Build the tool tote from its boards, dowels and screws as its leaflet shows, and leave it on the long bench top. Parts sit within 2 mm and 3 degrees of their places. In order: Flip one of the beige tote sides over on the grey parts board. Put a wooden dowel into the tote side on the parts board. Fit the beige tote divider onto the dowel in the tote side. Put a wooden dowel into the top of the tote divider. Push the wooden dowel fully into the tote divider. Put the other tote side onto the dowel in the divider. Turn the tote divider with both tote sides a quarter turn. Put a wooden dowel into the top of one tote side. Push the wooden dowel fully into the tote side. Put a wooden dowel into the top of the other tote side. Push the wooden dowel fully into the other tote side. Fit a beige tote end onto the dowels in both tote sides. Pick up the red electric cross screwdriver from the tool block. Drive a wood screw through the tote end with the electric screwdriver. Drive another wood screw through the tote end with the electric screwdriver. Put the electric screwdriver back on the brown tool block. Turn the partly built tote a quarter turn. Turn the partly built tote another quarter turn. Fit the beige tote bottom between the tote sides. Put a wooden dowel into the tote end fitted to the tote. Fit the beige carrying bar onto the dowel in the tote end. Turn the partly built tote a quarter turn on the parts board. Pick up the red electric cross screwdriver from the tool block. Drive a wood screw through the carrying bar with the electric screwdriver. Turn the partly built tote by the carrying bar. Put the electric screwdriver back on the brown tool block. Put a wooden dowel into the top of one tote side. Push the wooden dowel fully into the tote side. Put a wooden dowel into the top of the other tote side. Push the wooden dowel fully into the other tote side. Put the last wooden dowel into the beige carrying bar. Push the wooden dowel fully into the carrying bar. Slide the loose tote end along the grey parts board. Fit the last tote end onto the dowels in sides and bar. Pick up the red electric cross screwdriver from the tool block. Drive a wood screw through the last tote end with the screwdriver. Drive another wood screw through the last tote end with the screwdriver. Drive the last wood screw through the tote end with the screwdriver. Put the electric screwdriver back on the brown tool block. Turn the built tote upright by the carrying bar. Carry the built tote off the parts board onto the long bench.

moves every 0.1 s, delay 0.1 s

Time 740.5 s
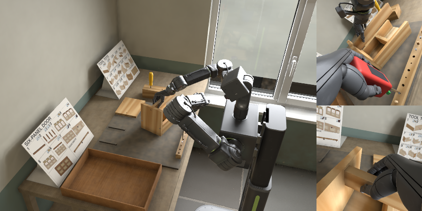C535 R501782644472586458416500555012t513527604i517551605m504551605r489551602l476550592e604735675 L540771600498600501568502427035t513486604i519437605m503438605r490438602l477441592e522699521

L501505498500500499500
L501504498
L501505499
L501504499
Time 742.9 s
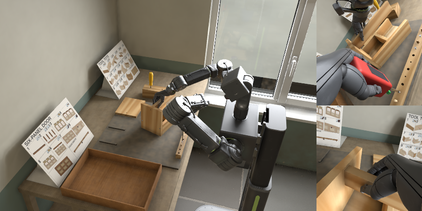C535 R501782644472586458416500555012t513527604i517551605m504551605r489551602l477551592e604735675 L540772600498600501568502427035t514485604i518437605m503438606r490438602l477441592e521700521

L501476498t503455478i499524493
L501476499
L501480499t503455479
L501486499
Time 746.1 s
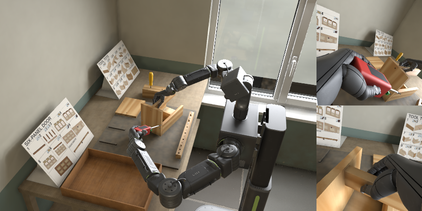C535 R501782644472587458417500555012t513527604i517551605m504551605r489551602l477551592e604735675 L479768570554533577581503441036t511485604i519437605m503438606r489438602l477441592e514755457

L458525531517497486500e494566559
L464523530515497488500e498556559
L473519529513498490500e501543556
L487512526509498493500
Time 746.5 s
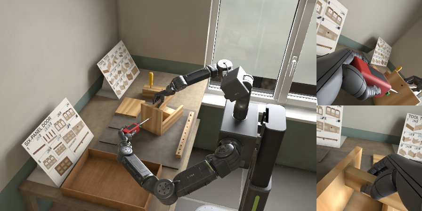C535 R501782644472587458417500555012t513527604i517551605m504551605r489551602l477551592e604735675 L464776581555510583583501444036t511485604i519437605m503438606r489438602l477441592e512776475

L498506523506499495500
L505501517
L507498512
hold
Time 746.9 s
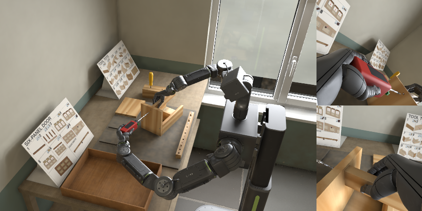C535 R501782644472586458416500555012t513527604i517551605m504551605r489551602l477551592e604735675 L463779588555501584584500445036t511485604i519437605m503438606r489438602l477441592e512783487

Lt505456480i498522493r500507499
hold
hold
hold
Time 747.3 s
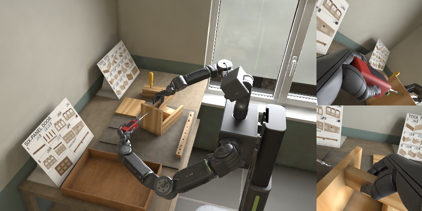C535 R501782644472586458416500555012t513527604i517551605m504551605r489551602l477551592e604735675 L463779589555501584584500445036t511485604i517437605m503438606r489438602l477441592e512783487

Lt506455479i500523493m501519492
hold
L501498499
hold
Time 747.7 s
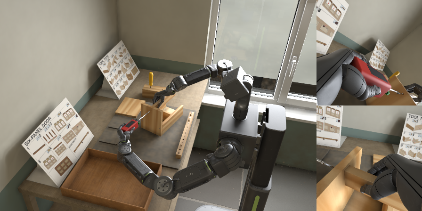C535 R501782644472586458416500555012t513527604i517551605m504551605r489551602l477551592e604735675 L463779589555501584584500445036t512485604i517437605m504438605r489438602l477441592e512783487

Lt505454477i500524492
hold
hold
hold
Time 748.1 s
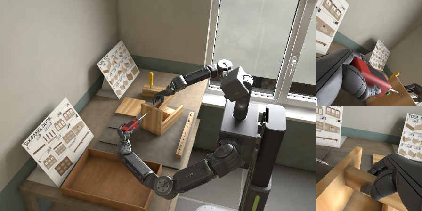C535 R501782644472586458416500555012t513527604i517551605m504551605r489551602l477551592e604735675 L463778589555501584584500445036t512485604i518437605m504438605r489438602l477441592e512783487

hold
L501498500
L501498501501501500500
L502498502
L503498503501501499500
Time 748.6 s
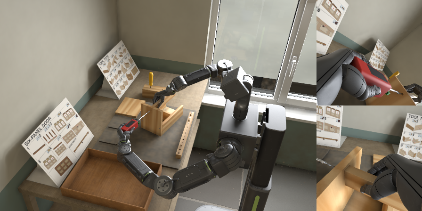C535 R501782644472586458416500555012t513527604i517551605m504551605r489551602l477551592e604735675 L463778590555500583583500445036t512485604i518437605m504438605r489438602l477441592e512783488

L504498504
L505498505
L506498505
L506498505
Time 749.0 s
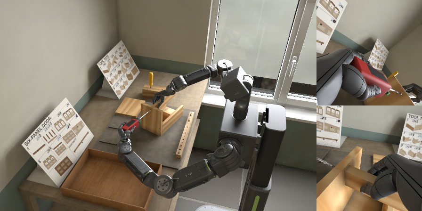C535 R501782644472586458416500555012t513527604i517551605m504551605r489551602l477551592e604735675 L464778592556500583583500444036t512485604i518437605m504438605r489438602l477441592e512783489

L505499504
L503499503
hold
L502498500
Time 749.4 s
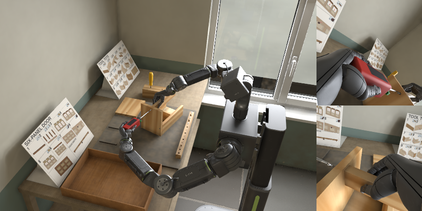C535 R501782644472586458416500555012t513527604i517551605m504551605r489551602l477551592e604735675 L466778593556500583583499444036t512485604i518437605m504438605r489438602l477441592e512783490

hold
Lt506454477m500520492r500508498
hold
L501499499
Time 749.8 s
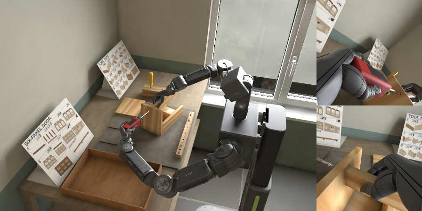C535 R501782644472586458416500555012t513527604i517551605m504551605r489551602l477551592e604735675 L466778594556500583583499444035t512485604i518437605m503438605r489438602l477441592e512783490

L502499500501501500500
L502499501
L503499502
L503499502
